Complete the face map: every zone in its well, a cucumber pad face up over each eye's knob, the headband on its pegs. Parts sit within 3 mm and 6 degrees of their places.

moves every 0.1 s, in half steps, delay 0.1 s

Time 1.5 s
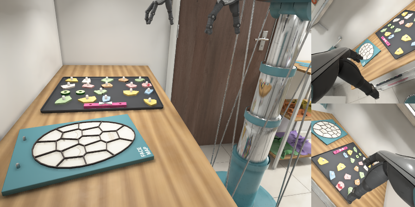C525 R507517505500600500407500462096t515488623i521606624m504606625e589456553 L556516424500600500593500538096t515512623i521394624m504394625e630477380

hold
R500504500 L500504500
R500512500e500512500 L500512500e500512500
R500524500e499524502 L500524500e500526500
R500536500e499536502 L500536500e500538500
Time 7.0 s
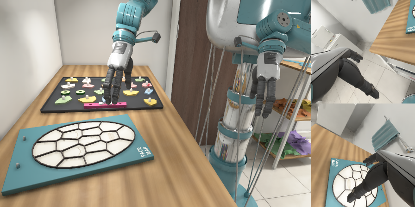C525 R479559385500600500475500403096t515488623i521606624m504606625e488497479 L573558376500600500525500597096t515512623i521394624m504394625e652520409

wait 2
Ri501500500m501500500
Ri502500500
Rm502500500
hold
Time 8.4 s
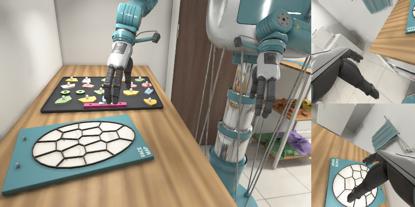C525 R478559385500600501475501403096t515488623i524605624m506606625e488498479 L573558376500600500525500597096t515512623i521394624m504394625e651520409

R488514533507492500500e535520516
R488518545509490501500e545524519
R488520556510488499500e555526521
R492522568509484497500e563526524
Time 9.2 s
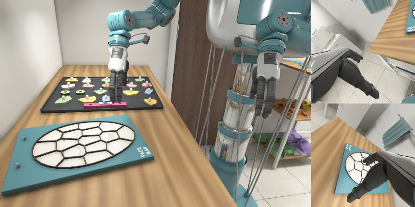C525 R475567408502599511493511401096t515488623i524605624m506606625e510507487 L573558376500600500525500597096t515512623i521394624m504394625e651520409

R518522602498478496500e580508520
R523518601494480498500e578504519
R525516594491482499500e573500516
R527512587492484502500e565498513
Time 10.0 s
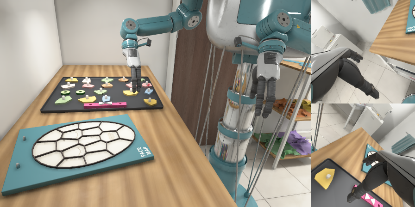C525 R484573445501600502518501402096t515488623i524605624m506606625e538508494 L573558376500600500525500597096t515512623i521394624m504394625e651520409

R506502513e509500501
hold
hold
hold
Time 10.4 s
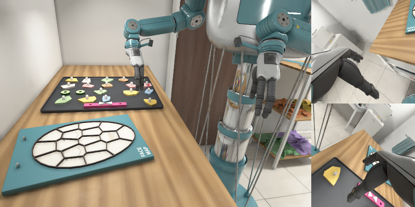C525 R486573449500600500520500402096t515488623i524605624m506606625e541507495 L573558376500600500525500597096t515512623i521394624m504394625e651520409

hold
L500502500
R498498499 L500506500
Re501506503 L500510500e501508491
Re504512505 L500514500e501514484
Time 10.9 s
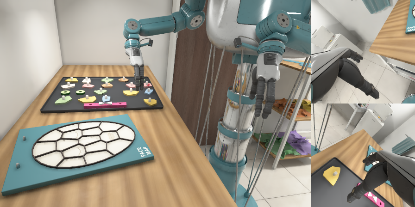C525 R486573449500600500520500402096t515488623i524605624m506606625e541507495 L573559376500600500525500597096t515512623i521394624m504394625e652520409

Re503514507 L500516500e502518482
Re503514507 L500520500e503518485
Re503516507 L500524500e502522489
Re503520507 L500526500e500526496
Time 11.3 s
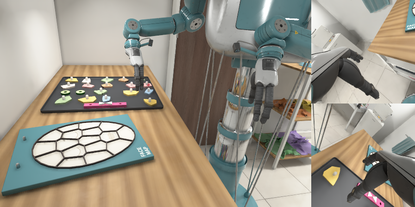C525 R486573449500600500520500402096t515488623i524605624m506606625e541510496 L573563376500600500525500597096t515512623i521394624m504394625e652523405

Re502522508 L500530500e499532497
Re502524508 L500532500e500534496
R500498500e502526508 L502536501e502536489
Re502526508 L500538500e501536487
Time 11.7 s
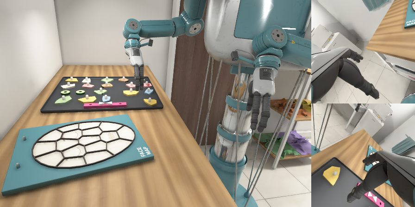C525 R486573449500600500520500402096t515488623i524605624m506606625e542515497 L572570376500600500525500597096t515512623i521394624m504394625e652529404

Re501528510 L500542500e501540491
Re499530509 L500546500503500499500e499544497
Re499530509 L501548503e500546500
Re499528509 L501550503503500499500e500544500
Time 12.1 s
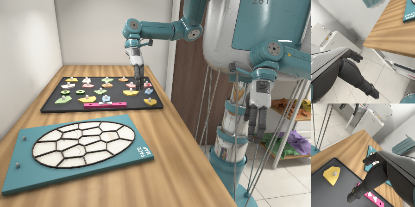C525 R486573449500600500520500402096t515488623i524605624m506606625e542521499 L573578376500600501525499597096t515512623i521394624m504394625e652538403

R500500500e497528508 L501552503503500499500e500544500
Re497528508 L501554503503500499500e500544500
Re496528509 L499554502503500499500e500544500
Re496526509 L501554503503500499500e500544500
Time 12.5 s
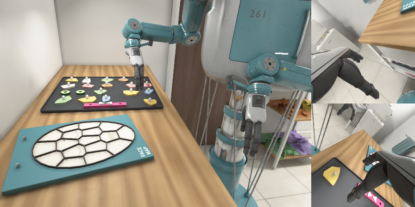C525 R486573449500600500520500402096t515488623i524605624m506606625e541527501 L573589377501600503525497597096t515512623i521394624m504394625e652547403

Re496526507 L501550503503500499500e501544498
Re496526507 L502548501503500499500e499544497
Re496526507 L500546500503500499500e499544497
Re494526506 L501548503503500499500e499544497
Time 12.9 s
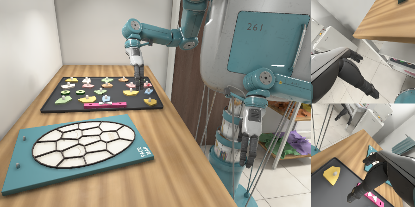C525 R486573449500600500520500402096t515488623i524605624m506606625e540532502 L573601377501600505525495597096t515512623i521394624m504394625e652556402

Re494524506 L501548503503500499500e498544499
Re494524506 L501548503503500499500e498544499
Re494524506 L501548503503500499500e498544499
Re494522506 L501546503504500498500e499544497
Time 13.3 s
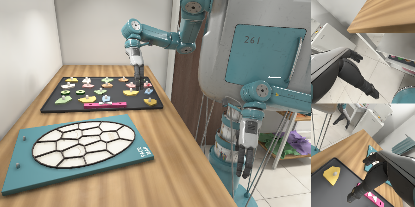C525 R486573449500600500520500402096t515488623i524605624m506606625e539537504 L573611378502600507525493597096t515512623i521394624m504394625e652565402

Re494522506 L501544503504500498500e499544497
R500502500e493522503 L501540503504500500500e499544497
Re493520503 L501538503e499544497
Re496516502 L501536503503500499500e499536497
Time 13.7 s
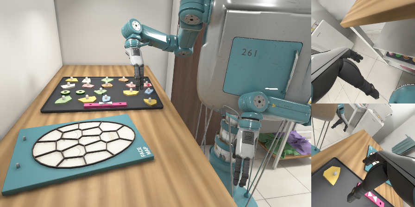C525 R486573449500600500520500402096t515488623i524605624m506606625e537542504 L573620379502599510525490596096t515512623i521394624m504394625e652574402

Re496512502 L501532503e499530497
Re497510501 L501528503503500499500e498524499
Re497510501 L501524503e500520500
R500502500e500508500 L499518502e500516500
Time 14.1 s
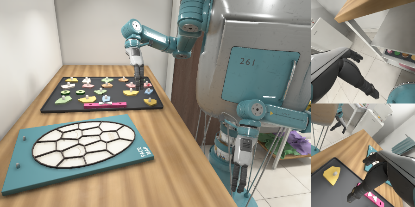C525 R486573449500600500520500402096t515488623i524605624m506606625e536545505 L573626379503599512525488596096t515512623i521394624m504394625e652581401

L499516502e500512500
L502512501501500498500e500510500
hold
L500502500
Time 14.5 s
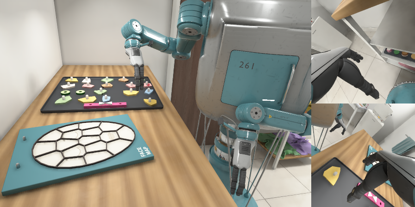C525 R486573449500600500520500402096t515488623i524605624m506606625e535546505 L574629379503599512525487596096t515512623i521394624m504394625e652584401

hold
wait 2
R502502501t500505501i500492501m500494500
R503504502499498502500t500510501i500486501m500489500
R508506503t500511501i500486501m500488500
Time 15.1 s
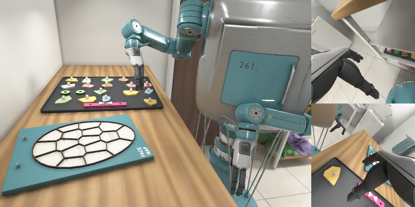C525 R486573449500600500520500402096t515491624i524600625m506603625e535546505 L573629379504599512525487596096t515512623i521394624m504394625e651584401

R509508504500498500500t500513500i500489500m500488500
R511510505t500512500i500489500m500488500
R513510506500498500500t500512500i500490500m500488500
R516512505t500513500i500489500m500488500
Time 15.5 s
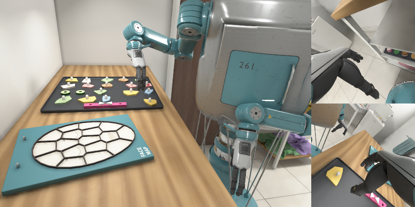C525 R488575450500600500521500402065t515506624i524584626m506587625e538547505 L573629379504599512525487596096t515512623i521394624m504394625e651584401

R517512506500496500500t500511500i500488500m500488500
R517514506500496500500t500510500i500488500m500488500e523494501
R519516507500496500500t500509500i500487500m500488500e526486505
R521516509500496500500t500510500i500494500m500489500e527482506
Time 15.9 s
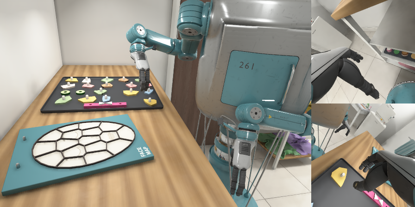C525 R492578451500600500524500403037t515519624i524570626m506572625e543547504 L573629379504599512525487596096t515512623i521394624m504394625e651584401

R521516509500496500500t500510500i500495500m500495500e528484504
R519514507500496500500t500502499i500496499m500498499e524484504
R519514507t501515495i499490497m500491496e521480504
R516512505500498500500t500501500i500499500m500499500e518482505
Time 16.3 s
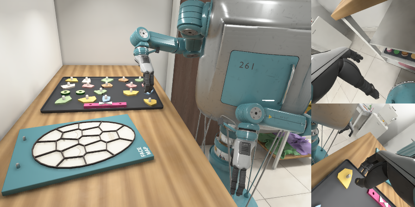C525 R495581453500600500526500404021t515528624i524563626m506565625e548543505 L573629379504599512525487596096t515512623i521394624m504394625e651584401

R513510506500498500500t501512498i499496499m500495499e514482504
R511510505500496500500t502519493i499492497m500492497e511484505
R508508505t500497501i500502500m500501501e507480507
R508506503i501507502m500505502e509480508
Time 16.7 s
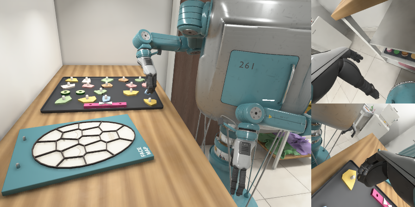C525 R499583454499600500529500404000t517544620i523555623m506556622e552539506 L573629379504599512525487596096t515512623i521394624m504394625e651584401

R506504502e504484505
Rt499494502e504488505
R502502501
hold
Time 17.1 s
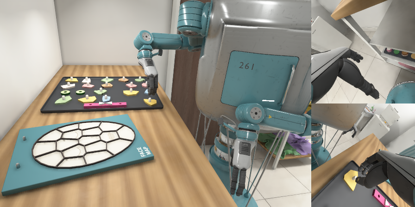C525 R500584454500600500529500404016t515532624i524563626m506563625e553536507 L574629379504599512525487596096t515512623i521394624m504394625e651584401

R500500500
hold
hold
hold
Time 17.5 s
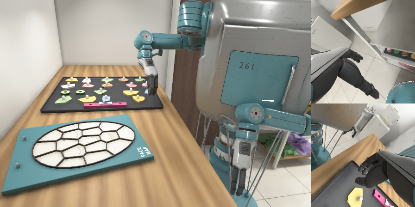C525 R500584454500600500529500404018t515530625i524563626m506563625e553536507 L573629379504599512525487596096t515512623i521394624m504394625e651584401

hold
R491508503e488490507
R482518505e480482513
R482528505e474478514
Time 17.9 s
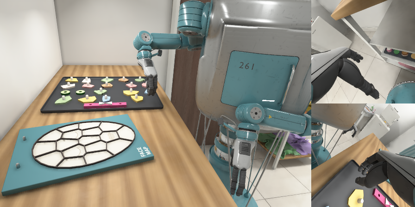C525 R499584454500600500529500404018t515531625i524563626m506563625e552535508 L574629379504599512525487596096t515512623i521394624m504394625e651584401

R488530504e476480511
R493528503e484488506
R497524501t500504500i500497500m500498500e491494503
R500518500t500506500i500494500m500496500e492494502
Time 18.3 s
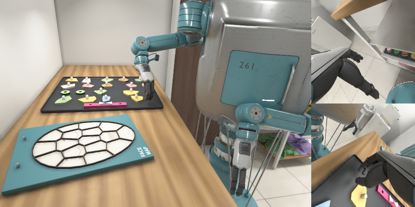C525 R496591455500600500529500404017t515531625i524563626m506563625e547531510 L573629379504599512525487596096t515512623i521394624m504394625e651584401

R500512500t500506500m500496500
Rt500506500i500494500m500496500
Rt500505500i500494500m500496500
Rt500505500i500494500m500496500
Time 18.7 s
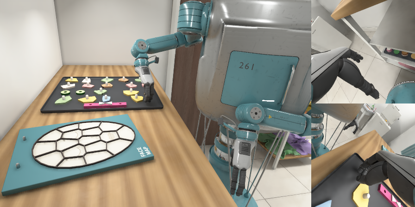C525 R496593455500600500529500404005t515538625i524556626m506558625e546531510 L573629379504599512525487596096t515512623i521394624m504394625e651584401

Rt500505499i500495499m500495500
Rm500495500
Rt500501500m500498500
Rt500504499i499497499m500500499
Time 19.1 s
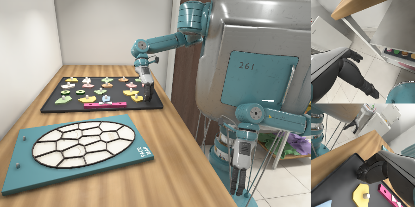C525 R496593455500600500529500404000t515542624i524551625m506553625e547531510 L573629379504599512525487596096t515512623i521394624m504394625e651584401

Rt500503499i499498500m500501499
Rt500497500i500504501m500505500
Rt500490500i501511500m500508500
Rt500488500i501509499m500509500
Ri500509499
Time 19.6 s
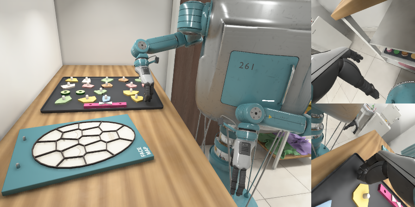C525 R496593455500600500529500404002t515539624i524555626m506557625e547531510 L573629379504599512525487596096t515512623i521394624m504394625e651584401

Rm500503501
hold
hold
R500492500
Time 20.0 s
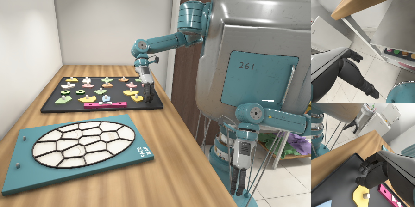C525 R496593455500600500529500404018t515530624i524563625m506563626e547531510 L573629379504599512525487596096t515512623i521394624m504394625e651584401

R500480500e500496500
R500468500e507498500
R500462500e507502497
R502466501e506498499
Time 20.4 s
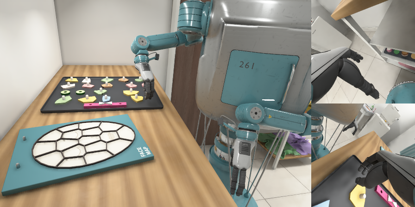C525 R496588455500600500529500404018t515530624i524563625m506563626e547530510 L573629379504599512525487596096t515512623i521394624m504394625e651584401

R500474500e500496500
R500486500e500498500
hold
hold
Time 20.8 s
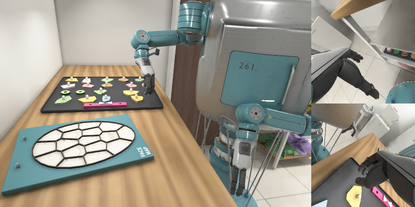C525 R496584455500600500529500404018t515530624i524563625m506563626e548530510 L574629379504599512525487596096t515512623i521394624m504394625e651585401

hold
R489500491500506500500
R479500477500516500500
R465500466500530500500e486542489
R456500462500542500500e490562479
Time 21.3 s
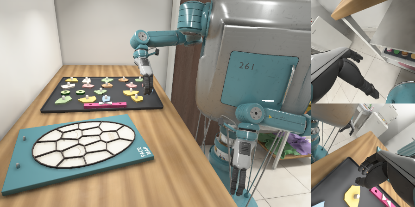C525 R494584453500600500524500403018t515530624i524563625m506563626e546531510 L573629379504599512525487596096t515512623i521394624m504394625e651585401

R455500471498550499500e498534489
R461502487498552499500e504488505
R473502509500554500500e518456512
R483500527499554502500e542450508
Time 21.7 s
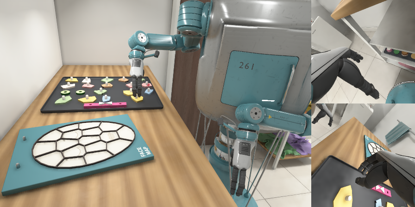C525 R485584448500600500490500400018t515530624i524563625m506563626e545537508 L573629379504599512525487596096t515512623i521394624m504394625e651584401

R494500546499552502500
R501500558499546502500
R504502553500536500500
R505502541500524500500e544500483
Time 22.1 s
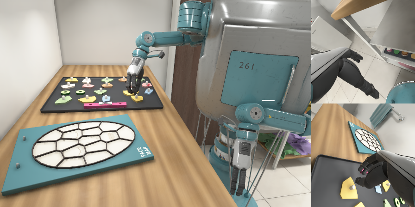C525 R483584456500600499455499411018t515530624i524563625m506563626e556529508 L574629379504599512525487596096t515512623i521394624m504394625e651584401

R505500522
R502500508500504500500
hold
hold
